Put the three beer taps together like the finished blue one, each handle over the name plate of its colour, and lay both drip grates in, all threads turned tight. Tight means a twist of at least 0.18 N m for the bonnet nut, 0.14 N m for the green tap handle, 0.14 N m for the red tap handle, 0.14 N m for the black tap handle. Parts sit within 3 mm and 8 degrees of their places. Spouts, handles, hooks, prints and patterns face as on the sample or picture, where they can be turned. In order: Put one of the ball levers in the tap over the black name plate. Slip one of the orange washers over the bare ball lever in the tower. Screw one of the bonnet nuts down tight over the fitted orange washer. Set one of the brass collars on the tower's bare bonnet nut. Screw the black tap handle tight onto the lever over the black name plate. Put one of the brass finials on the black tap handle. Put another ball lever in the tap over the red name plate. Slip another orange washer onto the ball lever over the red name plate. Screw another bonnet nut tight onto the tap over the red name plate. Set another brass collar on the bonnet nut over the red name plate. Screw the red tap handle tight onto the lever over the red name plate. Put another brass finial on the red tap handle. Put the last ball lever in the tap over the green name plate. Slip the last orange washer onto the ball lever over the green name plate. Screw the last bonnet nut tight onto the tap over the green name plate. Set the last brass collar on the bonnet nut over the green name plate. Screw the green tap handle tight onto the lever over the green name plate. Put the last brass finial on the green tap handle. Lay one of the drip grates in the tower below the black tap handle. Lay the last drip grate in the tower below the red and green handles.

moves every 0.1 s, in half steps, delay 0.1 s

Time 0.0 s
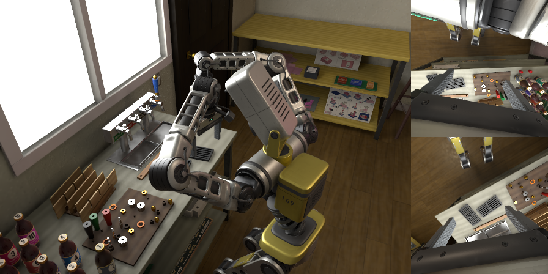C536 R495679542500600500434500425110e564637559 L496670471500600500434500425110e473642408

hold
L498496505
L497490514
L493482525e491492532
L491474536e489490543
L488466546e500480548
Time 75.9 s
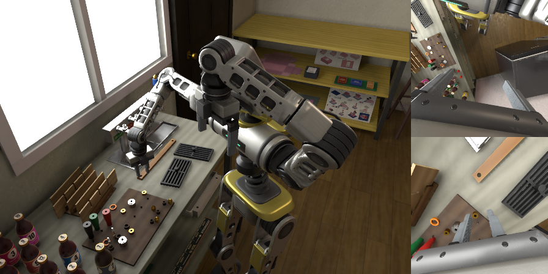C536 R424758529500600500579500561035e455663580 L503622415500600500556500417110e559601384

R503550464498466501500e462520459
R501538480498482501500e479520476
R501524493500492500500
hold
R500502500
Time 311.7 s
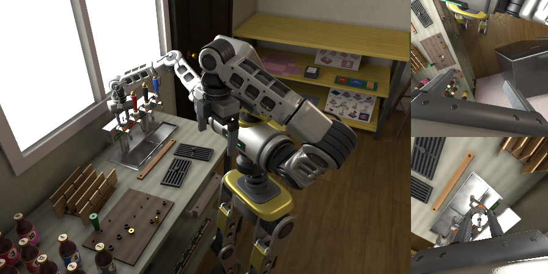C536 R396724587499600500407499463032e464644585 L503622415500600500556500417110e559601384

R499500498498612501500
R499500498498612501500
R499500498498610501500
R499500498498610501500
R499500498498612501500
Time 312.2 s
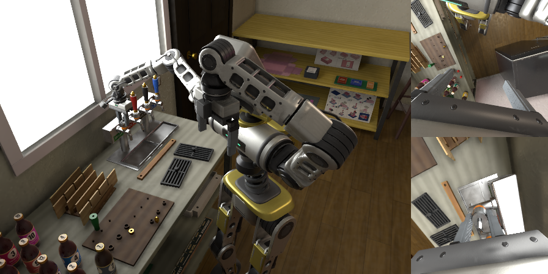C536 R396724587500600501421499562032e463642584 L503622415500600500556500417110e559601384

R499500498498612501500e499496498
R499500498500612500500
R499500498500610500500
R500500500498610501500
R500500500498612501500
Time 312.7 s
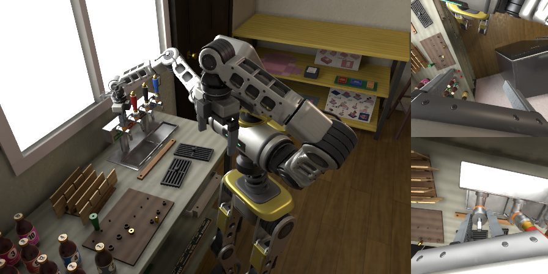C536 R396724587500600501514499599032e462641583 L503622415500600500556500417110e559601384

R500500500500612500500
R499500498500612500500
R500500500500612500500
R500500500498610501500e496494495
R500500500498610501500
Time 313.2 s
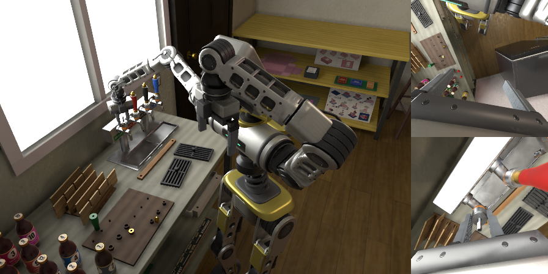C536 R396724587501600500596499527032e460637580 L503622415500600500556500417110e559601384

R500500500500612500500
R500500500500612500500
R500500500500610500500
R500500500500610500500
R500500500500612500500
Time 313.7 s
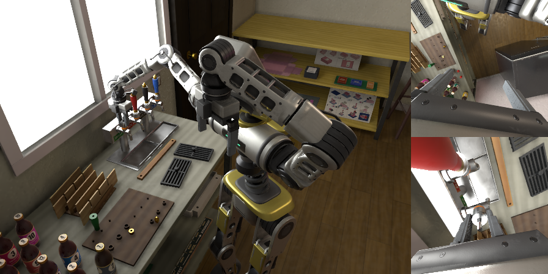C536 R396724587500600500579500438032e458635578 L503622415500600500556500417110e559601384

R500500500500606500500e492490490
R500500500500572500500
R500500500500536500510
R500500500500514500500
hold
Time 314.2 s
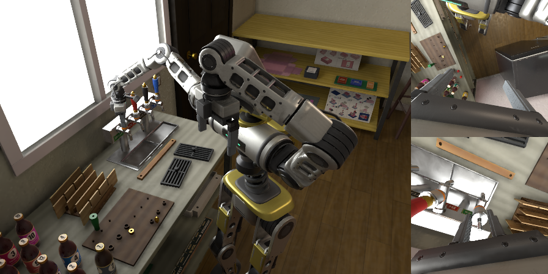C536 R396725587500600500513500401042e456632575 L503622415500600500556500417110e559601384

R500500500
hold
hold
R500500500500454500500
R500500500500408500500
R500500500500390500500
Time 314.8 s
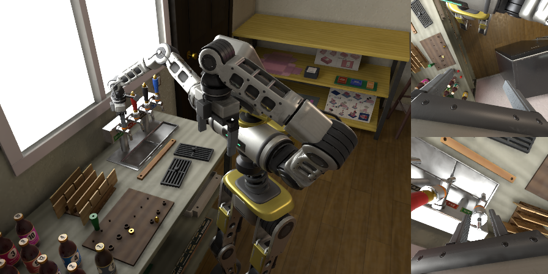C536 R396724587500600500544500410042e458633576 L503622415500600500556500417110e559601384

R500500500500388500500
R500500500500390500500
R500500500500390500500
R500500500500388500500
R500500500501388502500
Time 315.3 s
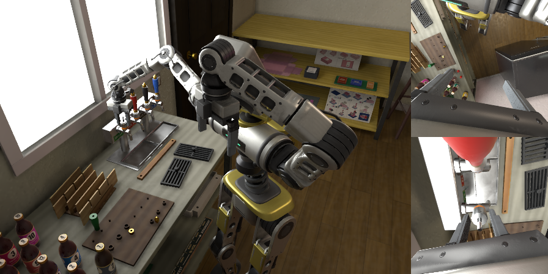C536 R396724587501600500600499494042e460637580 L503622415500600500556500417110e559601384

R500500500501390502500
R500502500502390499500
R500500500502390499500
R500500500500390500500
R500500500500388500500
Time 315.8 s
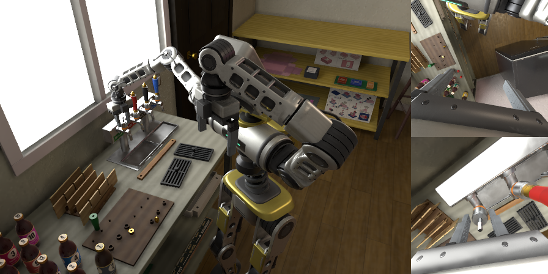C536 R396724587500600501564499577042e461639581 L503622415500600500556500417110e559601384

R500500500500388500500
R500500500500390500500
R500500500500390500500
R500500500500388500500
R500500500500388500500
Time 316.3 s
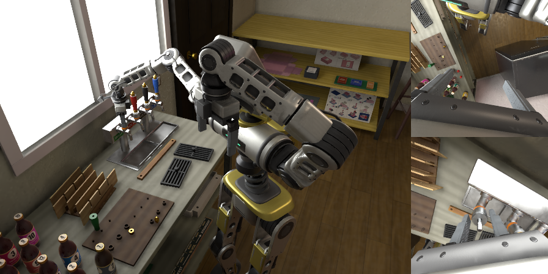C536 R396724587500600500465500594042e463641583 L503622415500600500556500417110e559601384

R500500500500390500500
R500500500500390500500
R500500500501388502500
R500500500501388502500
R500500500502390499500
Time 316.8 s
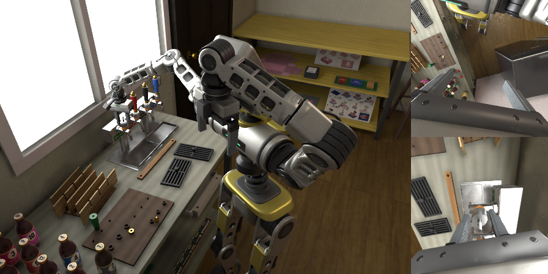C536 R396724587499600500400499506042e464643584 L503622415500600500556500417110e559601384

R500500500502390499500
R500500500500388500500e504512505
R500500500500388500500
R500500500500390500500
R500500500500398500500
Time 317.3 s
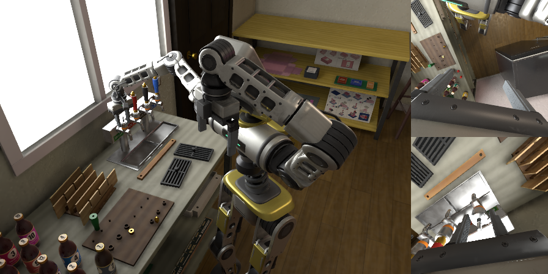C536 R396724587499600500436499423042e464645585 L503622415500600500556500417110e559601384

R500500500500434500500
hold
hold
R500500500500500500460
R500500500500500500460
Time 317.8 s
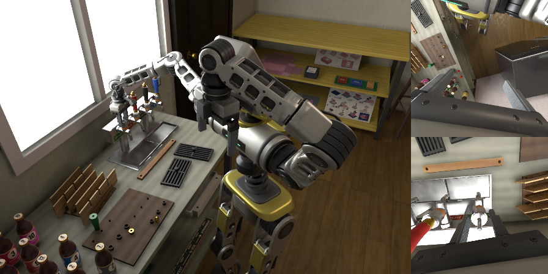C536 R396724587500600499471499404042e465646585 L503622415500600500556500417110e559601384

R500500500500500500460
hold
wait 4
R500500500500546500500
R500500500500592500500
R500500500500610500500
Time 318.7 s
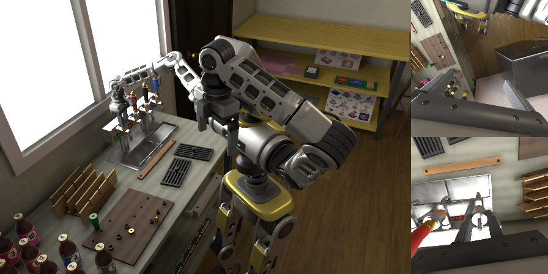C536 R396724587500600499458499409030e465646585 L503622415500600500556500417110e559601384

R499500498500610500500
R499500498500610500500
R499500498500610500500
R500500500498610501500e498500501
R500500500498610501500
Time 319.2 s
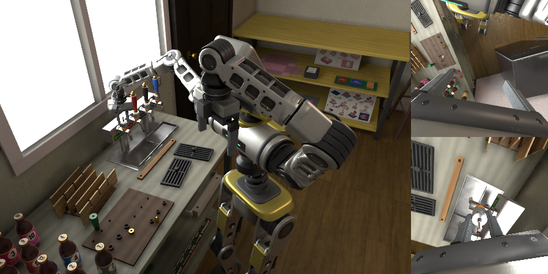C536 R396725587499600501400499500030e464644584 L503622415500600500556500417110e559601384

R499500498498612501500
R499500498498612501500
R499500498498610501500
R500500500500610500500
R500500500500610500500
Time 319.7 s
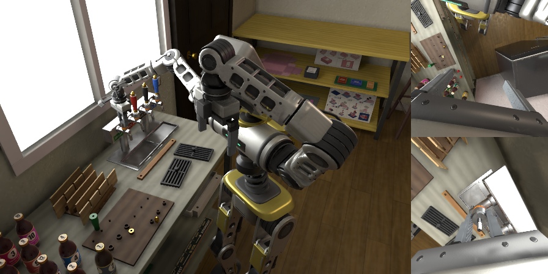C536 R396725587500600500449499586030e463642583 L503622415500600500556500417110e559601384

R500500500500610500500
R500500500500610500500
R500500500500610500500
R500500500498610501500e495498498
R500500500498610501500
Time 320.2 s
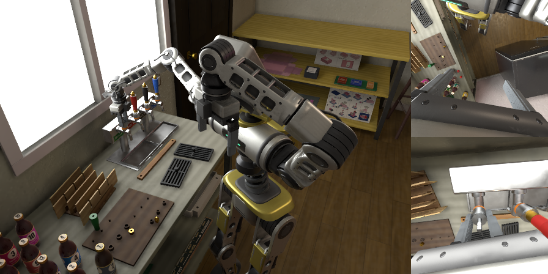C536 R396725587500600501548499588030e462640582 L503622415500600500556500417110e559601384

R499500498498612501500
R499500498498612501500
R500500500498610501500
R500500500498610501500
R500500500500610500500
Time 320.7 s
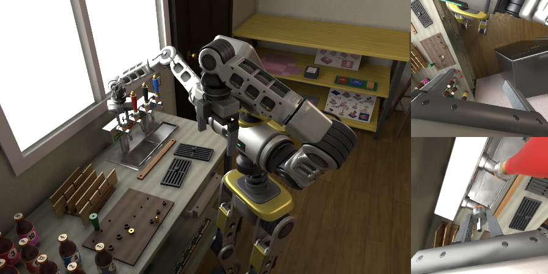C536 R396725587501600500599499513030e460638580 L503622415500600500556500417110e559601384

R500500500500610500500
R500500500500610500500e497490493
R500500500500610500500
R500500500498610501500
R499500498498604501500
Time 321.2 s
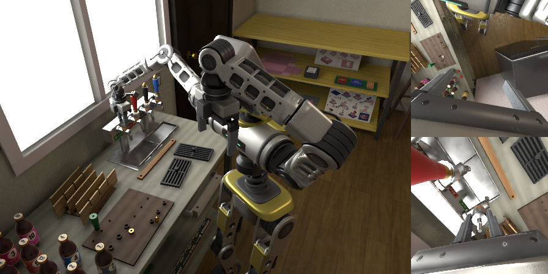C536 R396725587500600500562500421030e458635578 L503622415500600500556500417110e559601384

R499500498500572500500
R499500498500538500512
hold
hold
R501500502500500500500
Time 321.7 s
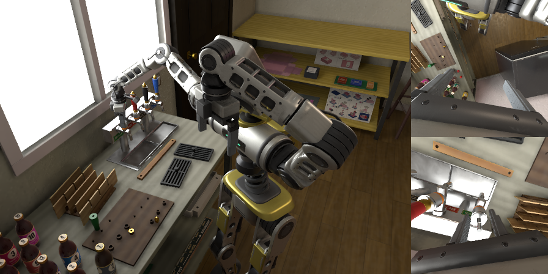C536 R396725587500600499509500400042e457632575 L503622415500600500556500417110e559601384

hold
hold
hold
R500500500500454500500
R500500500500406500500
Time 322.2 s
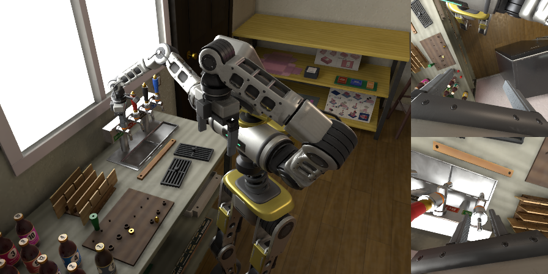C536 R396725587500600499523500403042e457633576 L503622415500600500556500417110e559601384

R500500500500390500500
R500502500500390500500
R500502500503390501500
R500500500503388501500
R502500499500388500500
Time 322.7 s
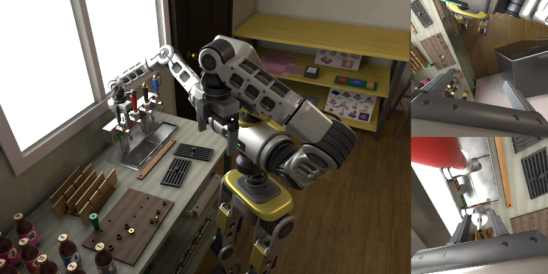C536 R396725587500600500592500461042e459636579 L503622415500600500556500417110e559601384

R500500500500390500500
R498500501500390500500
R500500500502388499500
R500500500500388500500
R500500500500390500500
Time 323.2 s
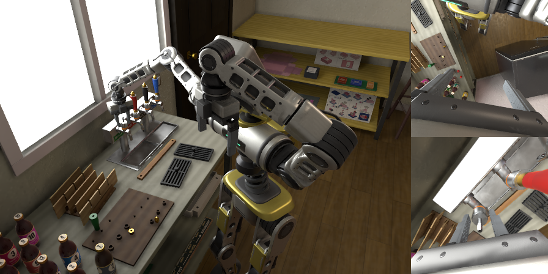C536 R396725587500600500573500568042e461639582 L503622415500600500556500417110e559601384

R501500502500390500500
R500500500500388500500
R500500500501388502500
R500500500501390502500
R500500500502390499500
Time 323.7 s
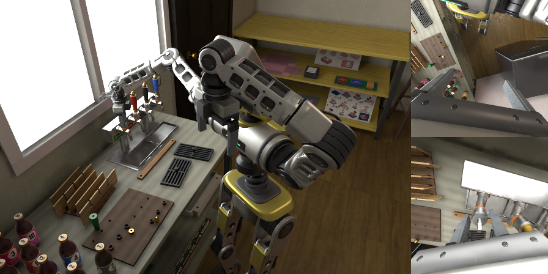C536 R396725587499600500478499597042e463641583 L503622415500600500556500417110e559601384

R500500500502390499500
R500500500500388500500
R500500500500388500500
R500500500500390500500
R500500500500390500500
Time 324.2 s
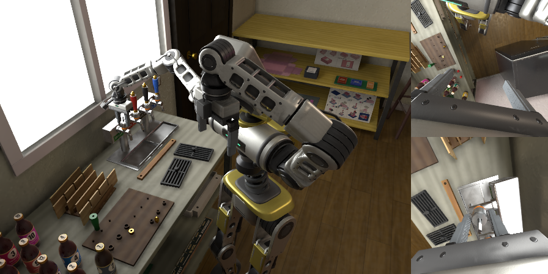C536 R396725587499600500408499539042e463643584 L503622415500600500556500417110e559601384

R500500500500388500500
R500500500502388499500
R500500500502390499500e504512505
R499500498500390500500
R500500500500388500500
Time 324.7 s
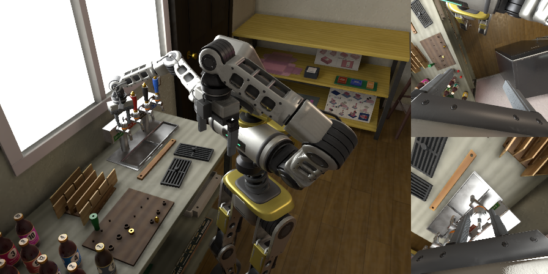C536 R396725587499600500420499440042e464645585 L503622415500600500556500417110e559601384

R501500502500396500500
R500500500500436500500
R500500500500478500500
hold
R500500500500500500460
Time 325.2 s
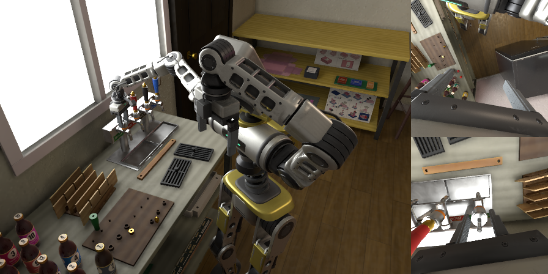C536 R396725587500600499468499405042e464646585 L503622415500600500556500417110e559601384

R500500500500500500460
R500500500500500500463
hold
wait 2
R500500500500546500500
R500500500500594500500
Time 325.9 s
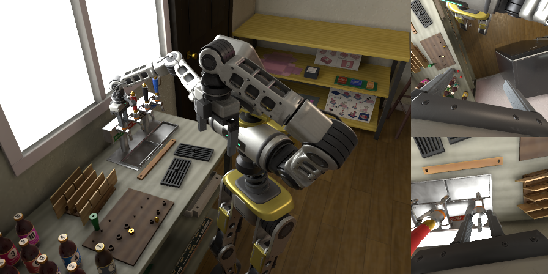C536 R396725587500600500464499407032e464646585 L503622415500600500556500417110e559601384

R500500500500610500500
R499500498500610500500
R499500498500610500500
R500500500498610501500
R500500500498612501500e500500500
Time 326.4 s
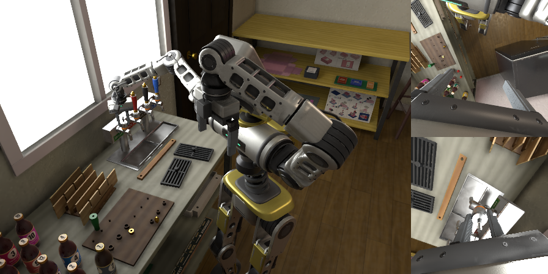C536 R396725587500600500402500482032e464644584 L503622415500600500556500417110e559601384

R500500500498612501500
R500500500498612501500
R500500500500610500500
R500500500500610500500
R500500500500612500500
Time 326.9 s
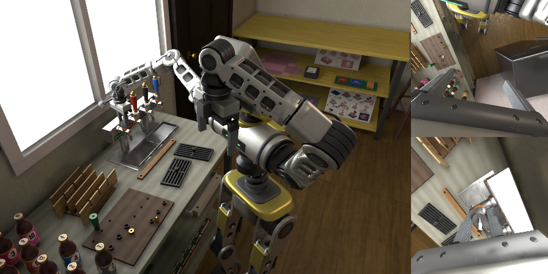C536 R396725587500600500435499576032e463643584 L503622415500600500556500417110e558601384

R500500500500612500500
R500500500500610500500
R500500500500610500500
R500500500498612501500
R500500500498612501500e497498499
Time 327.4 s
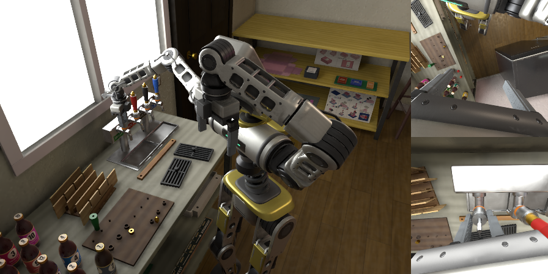C536 R396725587500600501533499594032e462641582 L503622415500600500556500417110e559601384

R500500500498610501500
R499500498498610501500
R499500498498612501500
R500500500498612501500
R500500500498612501500
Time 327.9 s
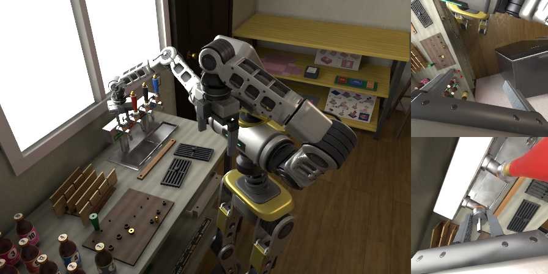C536 R396725587500600500600500508032e461638581 L503622415500600500556500417110e559601384

R500500500500612500500
R500500500500610500500
R500500500500478500500
hold
hold
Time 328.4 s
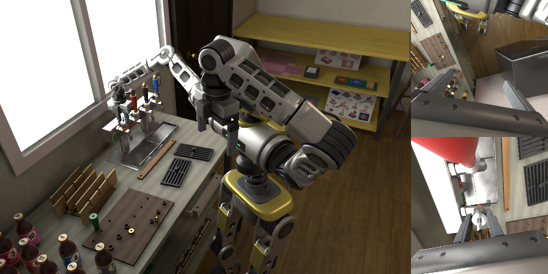C536 R396725587500600500597500475031e460637580 L503622415500600500556500417110e559601384

hold
hold
R500500500500542500500
R500500500500588500500
R500500500500610500500
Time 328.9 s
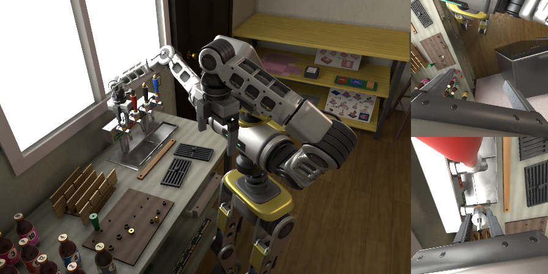C536 R396725587500600500591500458032e459637579 L503622415500600500556500417110e559601384

R500500500500608500500
R500500500500572500500
R500500500500532500515
hold
R500500500500502500500
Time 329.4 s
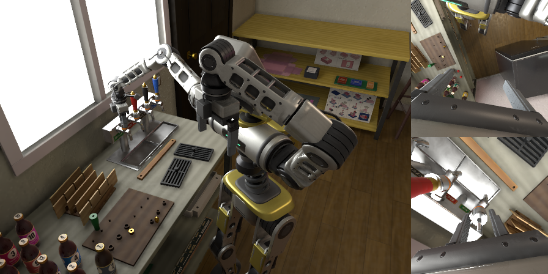C536 R396725587500600500547500412047e457634577 L503622415500600500556500417110e559601384

hold
R500496500
R500482500
R500464500
R502440499
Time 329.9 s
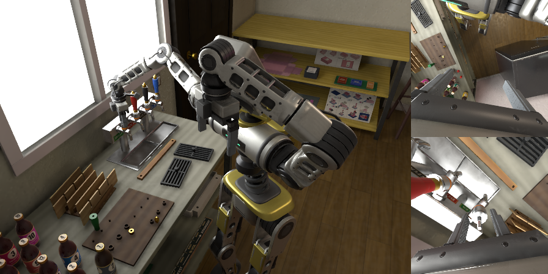C536 R396723587500600500547500412047e458633576 L503622415500600500556500417110e559601384

R502424499
R503424501e520468496
R507436497
R522464491500492500500
R542492485499482498500
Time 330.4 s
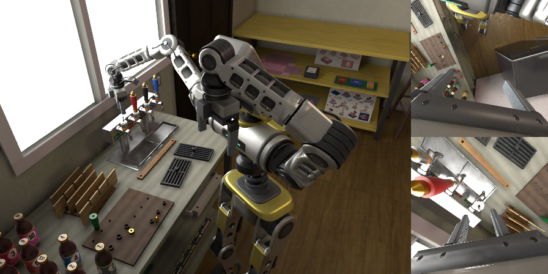C536 R397705587500600500547500412047e463623575 L503622415500600500556500417110e559601384

R560518478499472498500
R571538473500466500500
R575550472500462500500
R575554472500462500488
R574554470500462500500
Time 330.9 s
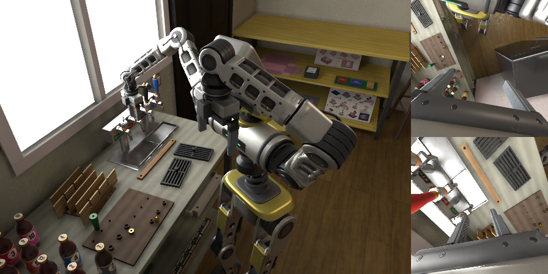C536 R417714580500600500574500432036e475616576 L503622415500600500556500417110e559601384

R573554466500462500500
R568556459500462500500e510500504
R563556453499462498500
R552556442499462498500
R545554434500462500500
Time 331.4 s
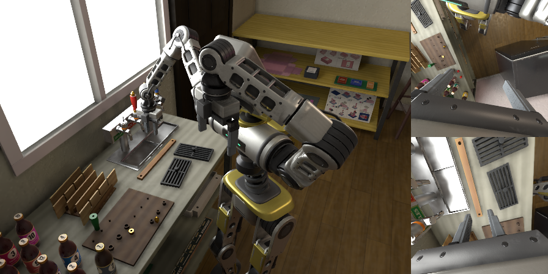C536 R434728569500600500592500460035e477615576 L503622415500600500556500417110e559601384

R534552426500462500500
R523548419500462500500e437520478
R513546415500462500500
R506542413500462500500
R499538412500462500500
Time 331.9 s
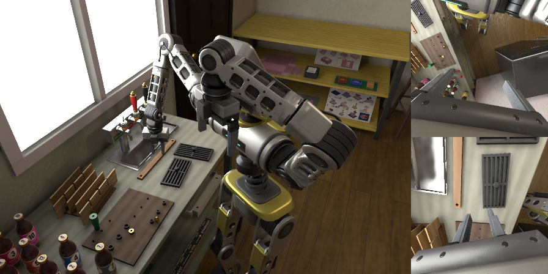C536 R441743545500600500600500499035e459623572 L503622415500600500556500417110e559601384

R490534411498460501500
R485532409498460501500
R481530411500462500500
R478526420501466502500
R478520431501470502500
